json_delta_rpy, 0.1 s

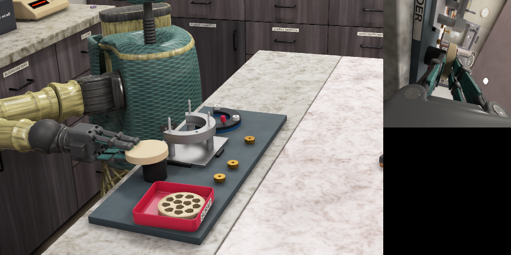R 795 -271 1096, 68 73 0, 0 0 100, 17. Camera 2058 -535 1700, -87 29 -40, 34 94 -5

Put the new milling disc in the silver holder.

{"arm": {"position": {"x": -0.4, "y": 0.1, "z": 2.9}, "grip": 0.00}}
